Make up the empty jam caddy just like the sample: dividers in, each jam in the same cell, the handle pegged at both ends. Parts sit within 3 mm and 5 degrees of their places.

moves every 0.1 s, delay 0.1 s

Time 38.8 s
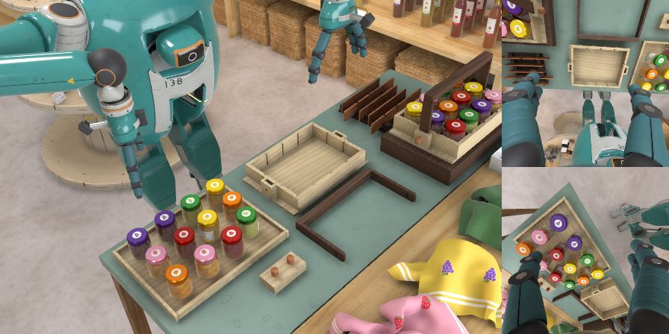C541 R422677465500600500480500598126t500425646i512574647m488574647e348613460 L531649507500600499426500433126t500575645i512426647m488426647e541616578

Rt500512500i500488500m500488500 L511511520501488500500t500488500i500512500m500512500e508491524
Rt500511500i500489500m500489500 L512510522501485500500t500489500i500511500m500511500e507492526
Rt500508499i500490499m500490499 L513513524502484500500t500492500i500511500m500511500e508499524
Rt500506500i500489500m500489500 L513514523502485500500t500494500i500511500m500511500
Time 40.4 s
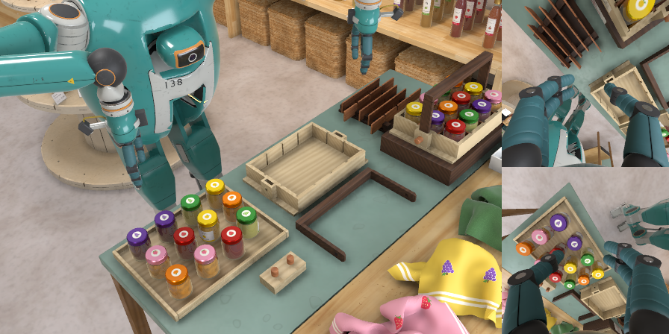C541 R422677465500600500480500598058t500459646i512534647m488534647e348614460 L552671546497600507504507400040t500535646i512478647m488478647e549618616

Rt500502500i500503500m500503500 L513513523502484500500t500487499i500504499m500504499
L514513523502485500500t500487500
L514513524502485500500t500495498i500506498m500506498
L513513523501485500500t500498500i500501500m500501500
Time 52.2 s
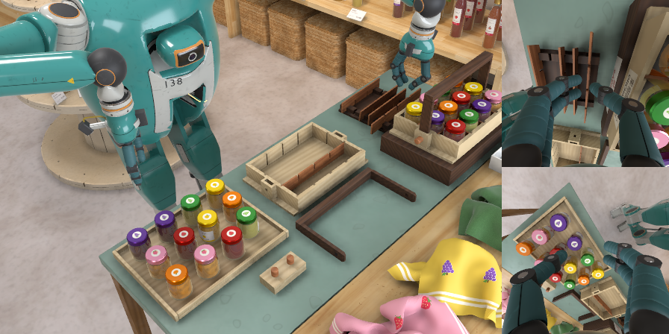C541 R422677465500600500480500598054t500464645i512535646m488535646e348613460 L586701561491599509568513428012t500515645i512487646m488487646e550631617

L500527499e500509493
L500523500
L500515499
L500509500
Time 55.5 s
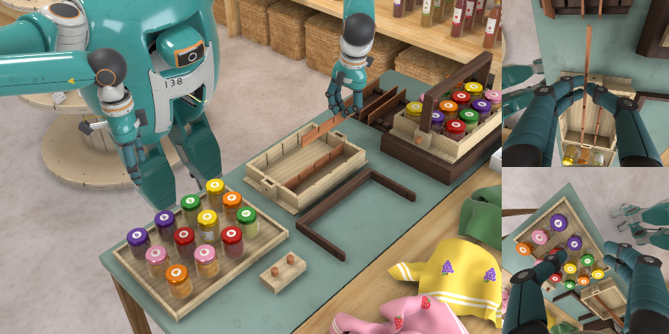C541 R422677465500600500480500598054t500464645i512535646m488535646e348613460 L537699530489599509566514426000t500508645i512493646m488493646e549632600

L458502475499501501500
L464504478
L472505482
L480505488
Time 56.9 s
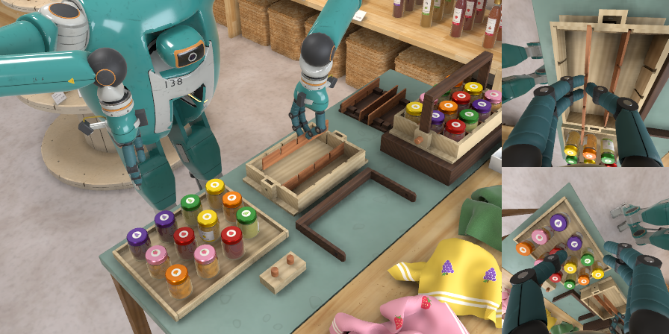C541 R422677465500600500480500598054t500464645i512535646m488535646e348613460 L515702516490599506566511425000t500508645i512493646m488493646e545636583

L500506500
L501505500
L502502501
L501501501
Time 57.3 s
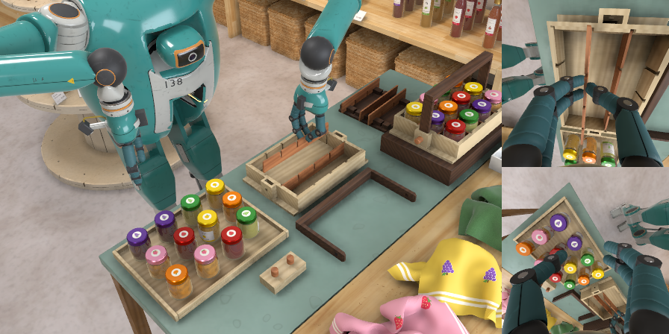C541 R422677465500600500480500598054t500464645i512535646m488535646e348613460 L516704516490599506566511425000t500508645i512493646m488493646e545637584

L500501500501500499500
L500503500502500498500
L500503499
L499505500501500499500
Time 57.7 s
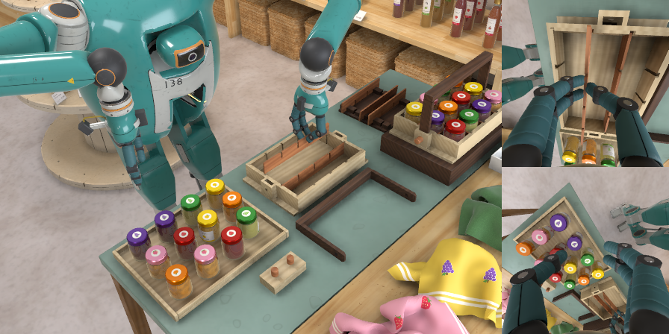C541 R422677465500600500480500598054t500464645i512535646m488535646e348613460 L516705516492599507566511425000t500508645i512493646m488493646e544637583

L499507500
L499509500
L500509500
L500509500
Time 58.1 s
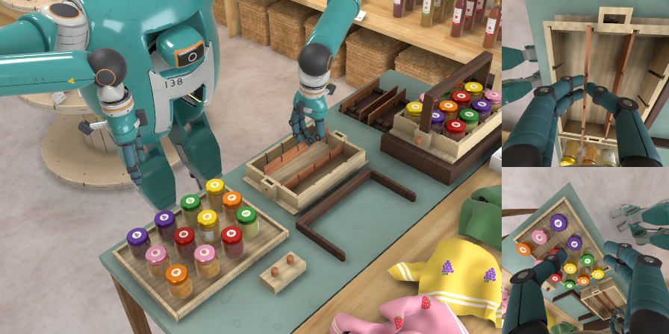C541 R422677465500600500480500598054t500464645i512535646m488535646e348613460 L516708516492599508566511426000t500508645i512493646m488493646e544639582

L500510500t500477486i500521489
L500510500
L500509499
L500506499
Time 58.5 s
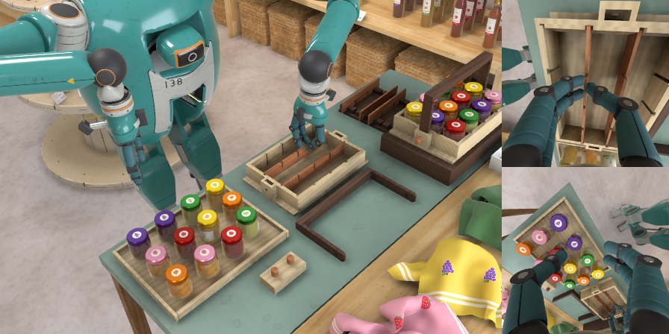C541 R422677465500600500480500598054t500464645i512535646m488535646e348613460 L516712516492599508566511426000t500508645i512493646m488493646e544641582

L500503500
hold
hold
hold
Lt500488494i500511495m500510496
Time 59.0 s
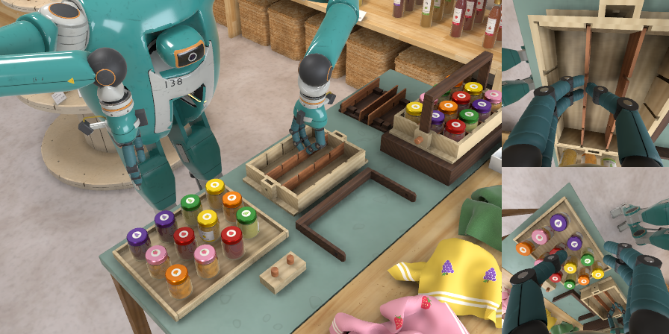C541 R422677465500600500480500598054t500464645i512535646m488535646e348613460 L516714516492599508566511426000t500509645i512493646m488492646e543642581

Lt500499500i500501500m500501500
Lt500502500i500499500m500499500
Lt500502500i500497500m500497500
Lt500503499i500496499m500496499
hold
Lt500502500i500497500m500497500
Lt500502501
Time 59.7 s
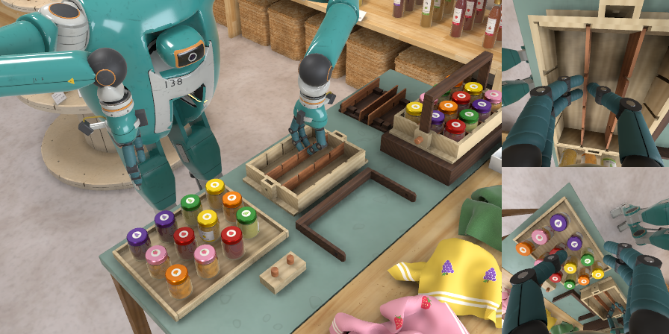C541 R422677465500600500480500598054t500464645i512535646m488535646e348613460 L516714516492599508566511426006t500512644i512489646m488489646e543642581

L500496500t500502501i500498501m500498501
L500488500
L504481506
L512480517t500501500
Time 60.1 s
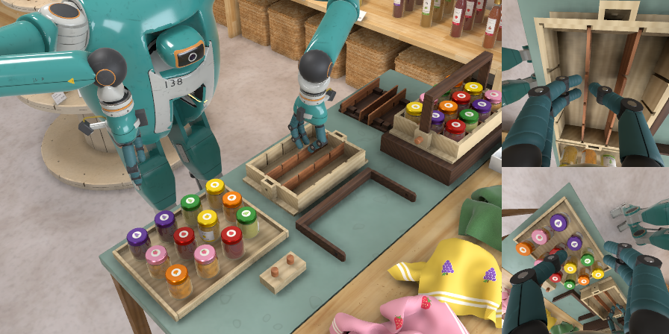C541 R422677465500600500480500598054t500464645i512535646m488535646e348613460 L516710516492599508566511426010t500514645i512487647m488487647e544641582

L520482528
L526484536501499500500
L530487540e510483543
L531490541501499501500
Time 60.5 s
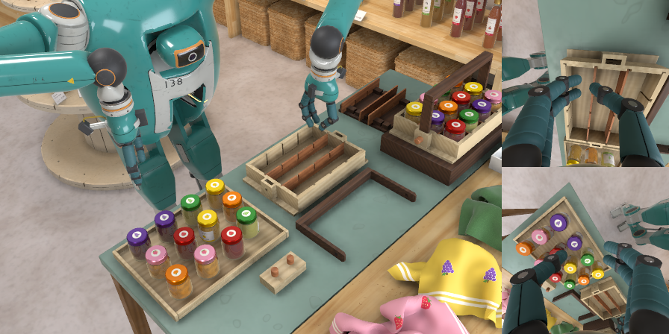C541 R422677465500600500480500598054t500464645i512535646m488535646e348613460 L525703529493599508567511426011t500515645i512487647m488486647e548635594

L531493542
L530497542
L531499542501499501500
L531500542
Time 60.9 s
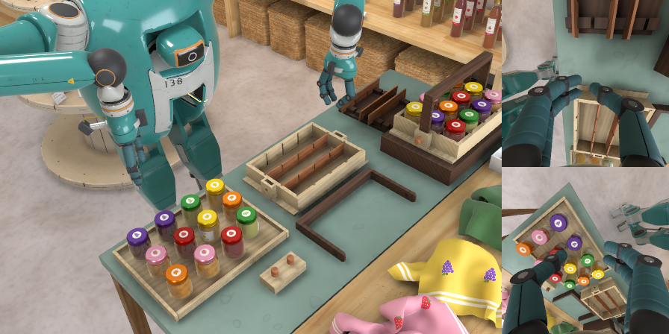C541 R422677465500600500480500598054t500464645i512535646m488535646e348613460 L538700548492599508567512427011t500515645i512487647m488486647e550629614

L531500542
L531500542501500500500
L529500539
L525500534501499500500
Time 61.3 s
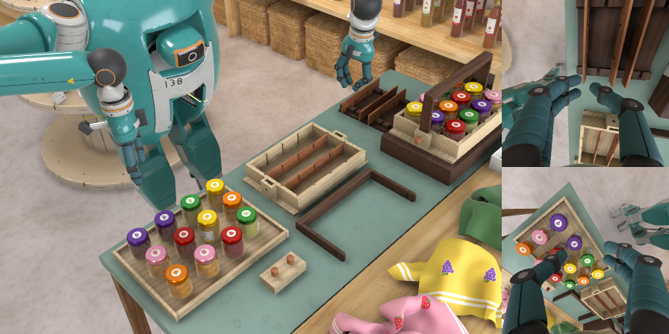C541 R422677465500600500480500598054t500464645i512535646m488535646e348613460 L551700567491599509568513427011t500515645i512487647m488486647e547624631

L520500526
L514500518
L508500511
hold
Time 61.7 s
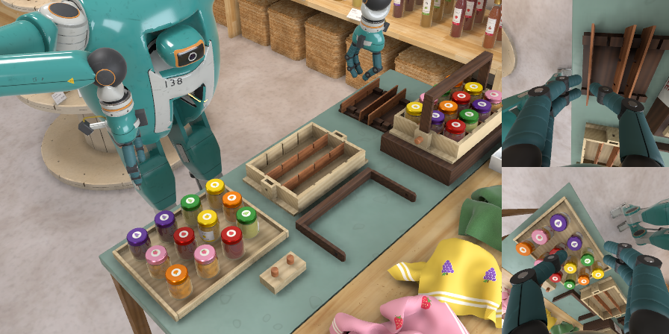C541 R422677465500600500480500598054t500464645i512535646m488535646e348613460 L559700577491599510568513428011t500515645i512487647m488486647e544621640

L501500501
hold
hold
L500508499
L500518499500500501500
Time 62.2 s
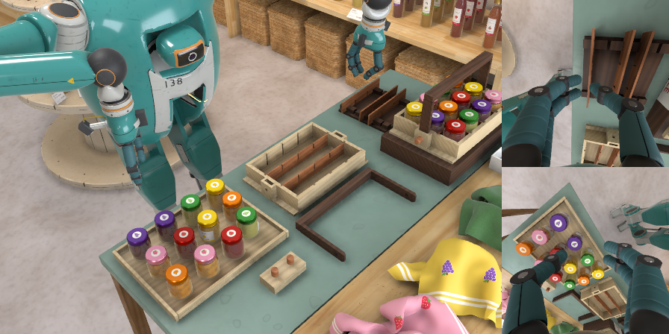C541 R422677465500600500480500598054t500464645i512535646m488535646e348613460 L560701578491599510568513428011t500515645i512487647m488486647e544621641

L501525499e503506494
L501526499e503507494
L501521499
L500516500
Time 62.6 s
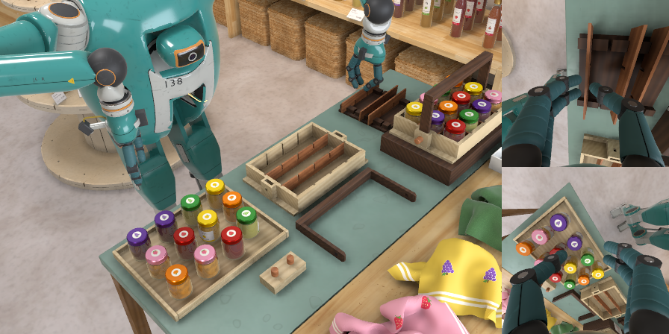C541 R422677465500600500480500598054t500464645i512535646m488535646e348613460 L560711577490599510568514428011t500515645i512487647m488486647e545624638

L500508500
hold
hold
Lt500496500i500505500m500504500
Lt500495500m500505500
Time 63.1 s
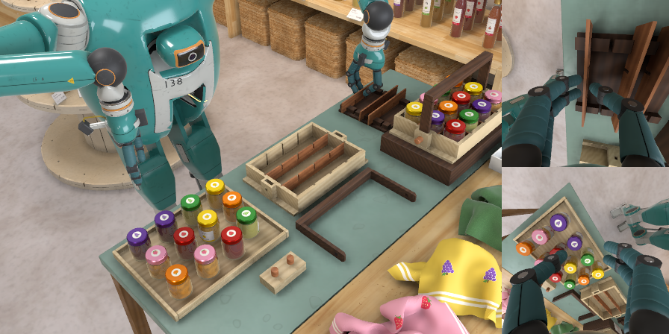C541 R422677465500600500480500598054t500464645i512535646m488535646e348613460 L560714577490599510568514428011t500515645i512487647m488486647e545626637

Li500506500m500505500
Lt500495500i500506500m500505500
L500499500t500495500i500505500m500505500
L500491500t500495498i500504498m500504498
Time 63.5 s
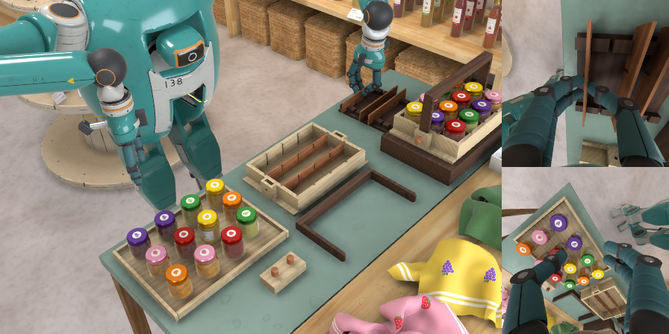C541 R422677465500600500480500598054t500464645i512535646m488535646e348613460 L560714577490599510568514428002t500510646i512492647m488491647e545626637

L499483499t500485492i500512493m500511494
L496475494500504500500t500477485i500519489m500518490
L490472487500509500500t500475484i500520489m500520489
L482475474500516501500i500521489
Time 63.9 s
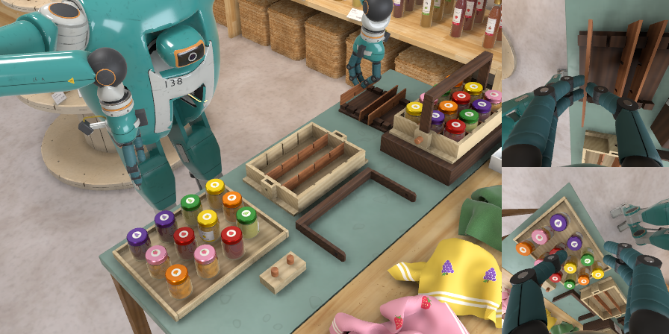C541 R422677465500600500480500598054t500464645i512535646m488535646e348613460 L559706576491599510565514425000t500508645i512493646m488493646e545624638

L474482463501522501500t500476486
L470490457501525501500m500520490
L468495455500525501500
L468498455500525501500e506509454
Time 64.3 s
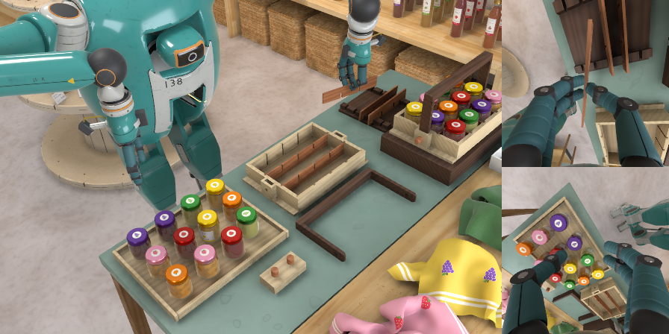C541 R422677465500600500480500598054t500464645i512535646m488535646e348613460 L548699559493599514537515409000t500508644i512493646m488493646e548625627

L468499455500525501500e503508451
L468500455499525501500e499509450
L468500455499525501500
L468500455500525501500
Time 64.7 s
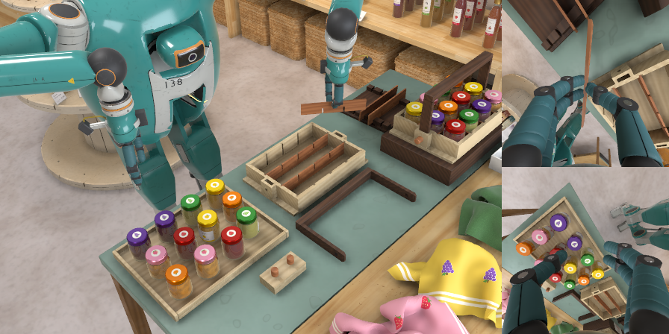C541 R422676465500600500480500598054t500464645i512535646m488535646e348613460 L534698539498599515500515401000t500508644i512493646m488493646e550629606

L468501456500525501500
L468500455499525501500
L468500455499525501500
L468501456500525501500
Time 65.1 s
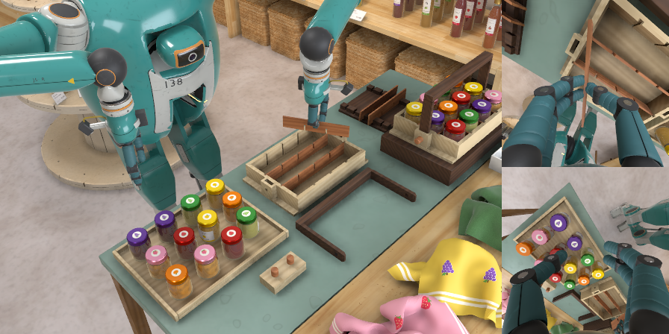C541 R422677465500600500480500598054t500464645i512535646m488535646e348613460 L520698519502599515463515408000t500508644i512493646m488493646e545633584

R500500500500499500500 L469503457500524501500
L472504461499522501500
L476505467499519501500
L483504475499514501500
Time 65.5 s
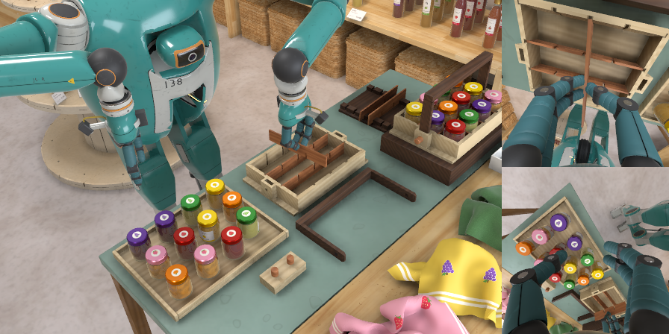C541 R422677465500600500480500598054t500464645i512535646m488535646e348613460 L508700501506599514434515426000t500508644i512493646m488493646e534635564

L489504484499509500500
L494502492499505500500
hold
hold
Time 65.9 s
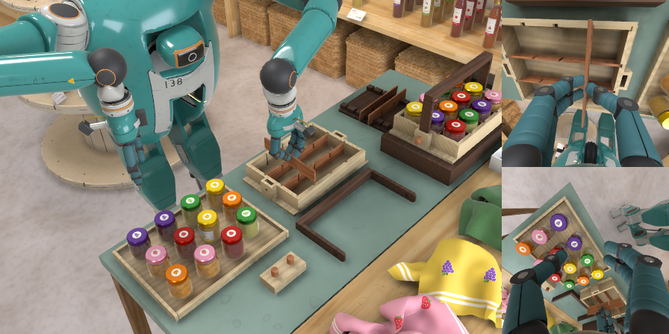C541 R422677465500600500479500598054t500464645i512535646m488535646e348613460 L503701495507599513425514435000t500508644i512493646m488493646e528636556

hold
L501501501499499500500
L501503502499498501500
L500504502
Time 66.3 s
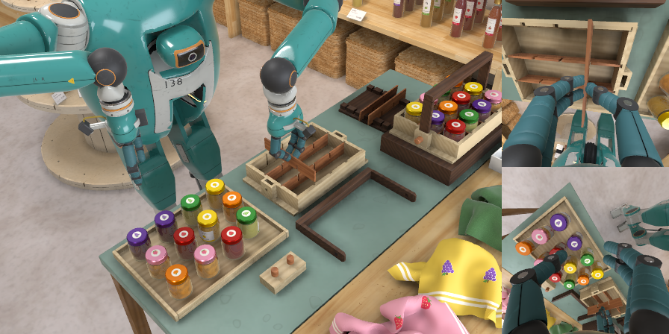C541 R422677465500600500479500598054t500464645i512535646m488535646e348613460 L504701495507599512426513434000t500508644i512493646m488493646e529636557

L500505500
L500506500
L500506500
L500504499
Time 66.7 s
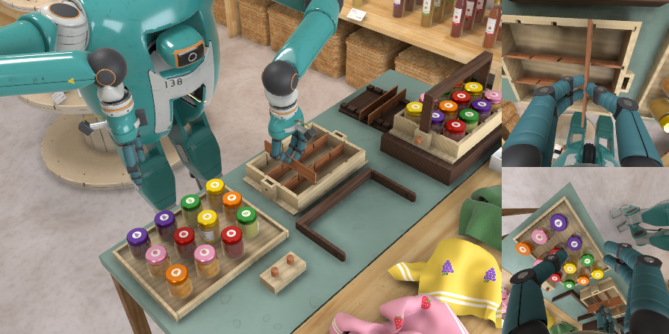C541 R422677465500600500479500598054t500464645i512535646m488535646e348613460 L504704496506599512426513433000t500508644i512493646m488493646e529637557

L501502498
L501501499499500499500
L500502500498500498500
L500504501497500498500
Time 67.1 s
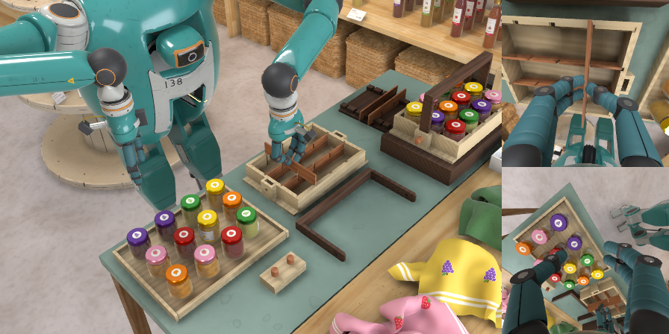C541 R422677465500600500479500598054t500464645i512535646m488535646e348613460 L504704495507599511426513433000t500508644i512493646m488493646e529638557

L500505501497499498500
L500506501
L500508500
L500509500
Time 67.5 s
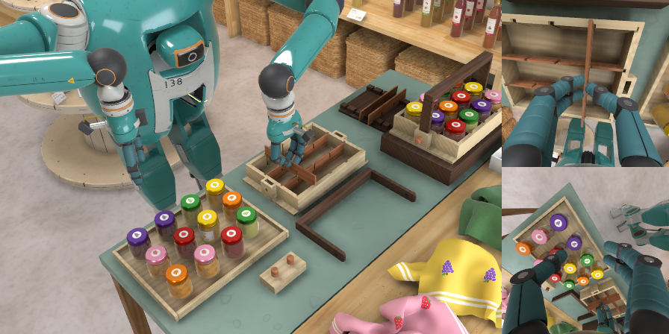C541 R422677465500600500479500598054t500464645i512535646m488535646e348613460 L504707496509599508427512432000t500508644i512493646m488493646e530639558

L500510500
L500510500
L500510500
L500509500
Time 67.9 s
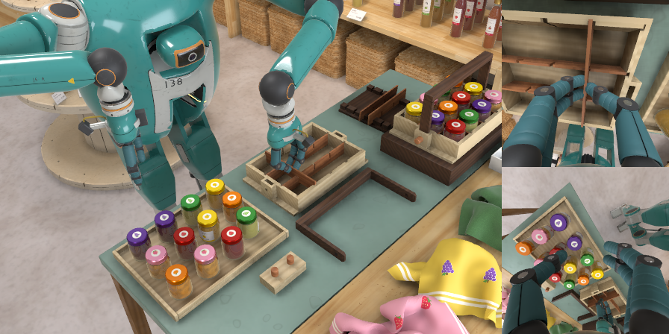C541 R422677465500600500479500598054t500464645i512535646m488535646e348613460 L504711496509599508427512433000t500508644i512493646m488493646e529641558

L500508500
L500505500
hold
hold
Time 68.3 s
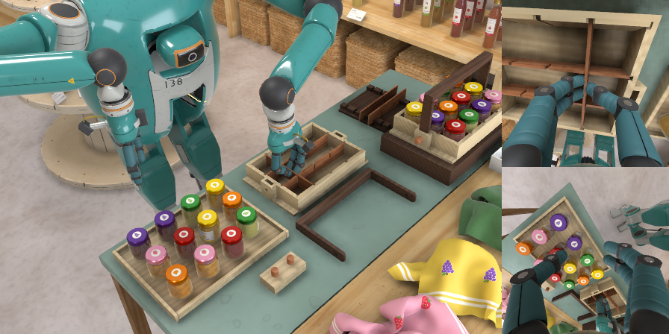C541 R422677465500600500479500598054t500464645i512535646m488535646e348613460 L504714496509599508427512433000t500508644i512493646m488493646e529643558

Lt500482490i500516492m500516492
Lt500494497i500506498m500506498
Lt500501500i500499500m500499500
Lt500502500i500498500m500498500
Lt500503500i500497500m500497500
Lt500503500i500496500m500496500
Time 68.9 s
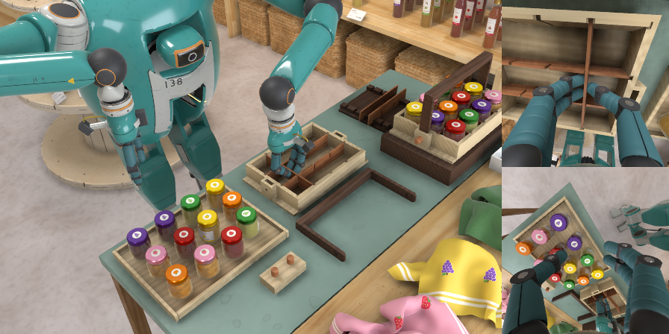C541 R422677465500600500479500598054t500464645i512535646m488535646e348613460 L504714496509599508427512433003t500510645i512491647m488491646e529643558

Lt500503500
Li500496500m500497500
hold
Lt500501500
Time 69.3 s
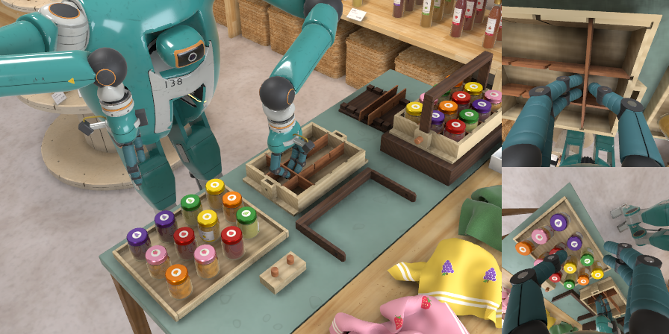C541 R422677465500600500479500598054t500464645i512535646m488535646e348613460 L504714496509599508427512432009t500513645i512487647m488487646e529643558

L500499500m500499500
L501492500t500501501
L502485502500499500500
L510481510500494500500
L519482519501488500500
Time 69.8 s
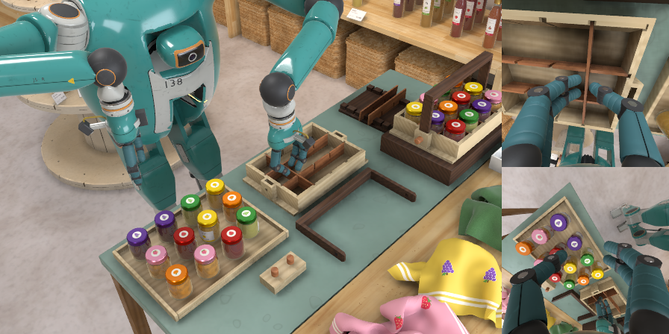C541 R422677465500600500479500598054t500464645i512535646m488535646e348613460 L504710496509599508428512432012t500515646i512486647m488486646e530641559

L528484528501481500500
L533487534501477500500
L535489536500476500500
L536491536500476500500
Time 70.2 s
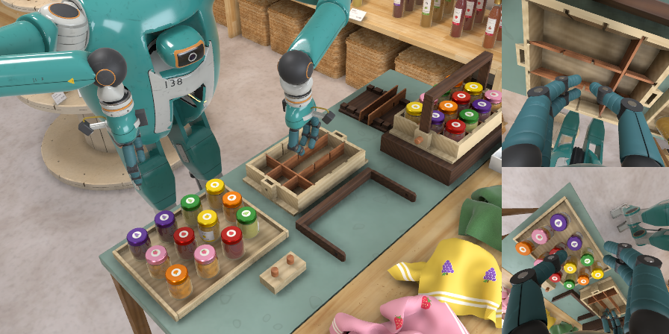C541 R422677465500600500479500598054t500464645i512535646m488535646e348613460 L515703507507599511447513416012t500515646i512486647m488486646e539637570

L536493537501476500500
L536496537501476500500e515490541
L536498537501476500500
L536499537501476500500
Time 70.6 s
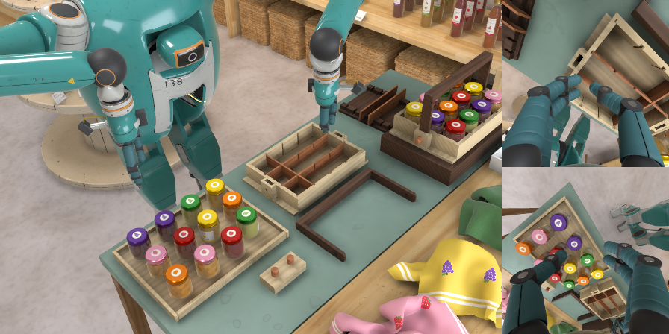C541 R422677465500600500479500598054t500464645i512535646m488535646e348613460 L530700524502599512481512403012t500515646i512486647m488486646e547633589

L536500537501476500500
L537500537500476500500
L536500537500475500500
L536500537501475500500
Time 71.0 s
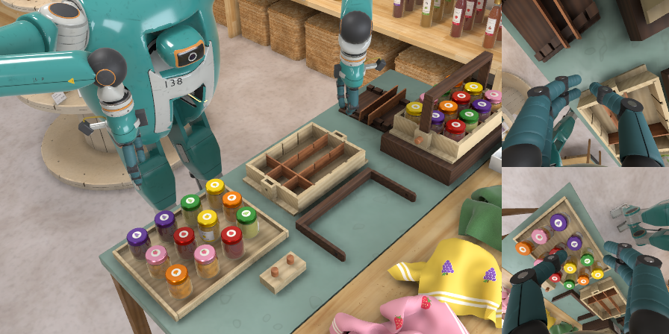C541 R422677465500600500479500598054t500464645i512535646m488535646e348613460 L546700540498599512517512402012t500515646i512486647m488486646e550630607

L536500536501476500500
L535500536501477500500
L532500532500480500500
L527500527500483499500
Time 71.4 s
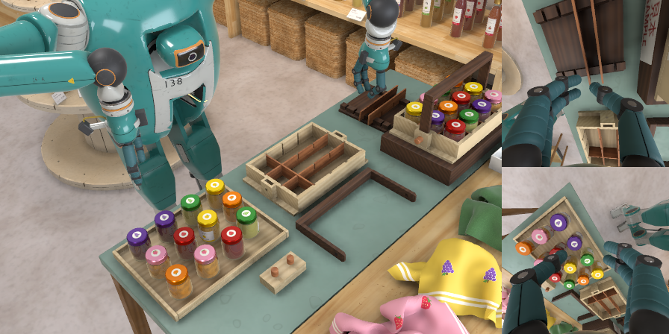C541 R422677465500600500479500598054t500464645i512535646m488535646e348613460 L561700557493599511551513415012t500515646i512486647m488486646e549628622

L519500520500487499500
L512500513500491500500
L506500506
hold
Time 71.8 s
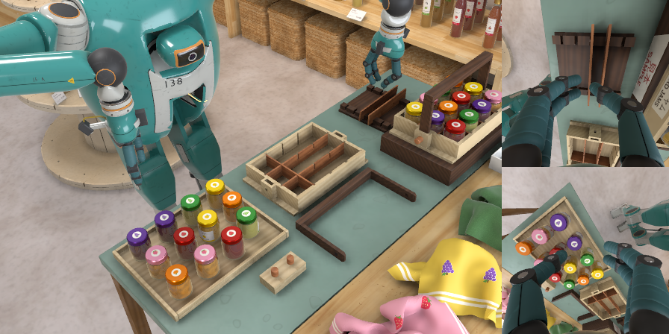C541 R422677465500600500479500598054t500464645i512535646m488535646e348613460 L569700566491599509567513427012t500515646i512486647m488486646e548626629

hold
L500509499501500500500
L501518499
L501525499
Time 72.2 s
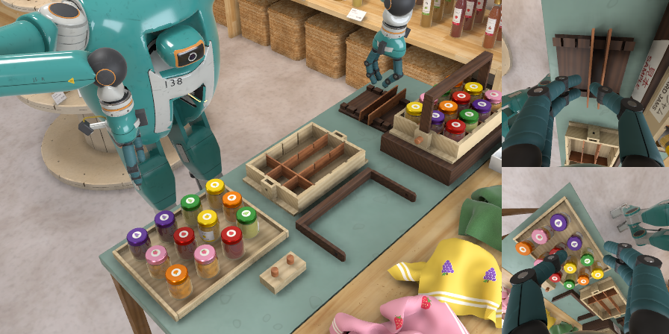C541 R422677465500600500479500598054t500464645i512535646m488535646e348613460 L570701566491599509568513428012t500515646i512486647m488486646e548627629

L501527499e502509493
L500523500
L500516500500500500500
L500507500
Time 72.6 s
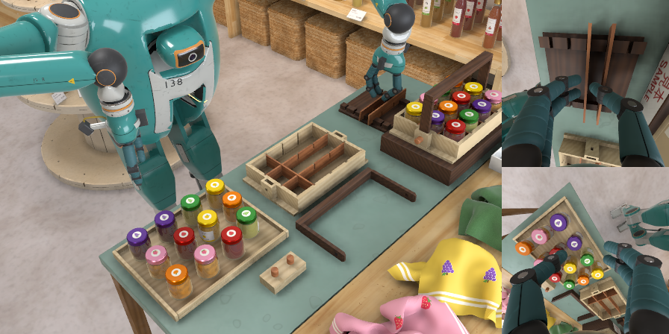C541 R422677465500600500479500598054t500464645i512535646m488535646e348614460 L570712566490599510568514428012t500515646i512486647m488486646e549631626

hold
L500501500t500502500
hold
Lt500496500i500504500m500504500
Li500505500m500505500
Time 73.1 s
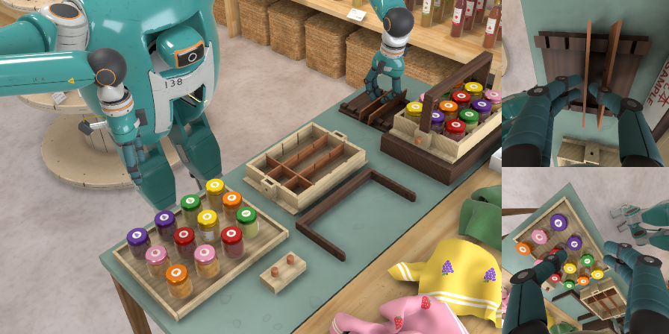C541 R422677465500600500479500598054t500464645i512535646m488535646e348613460 L570714566491599510568514428011t500514645i512486647m488486646e549632626

Li500505500
Lt500495500i500505500m500505500
Lt500495500i500505500m500505500
Lt500499500i500501500m500501500
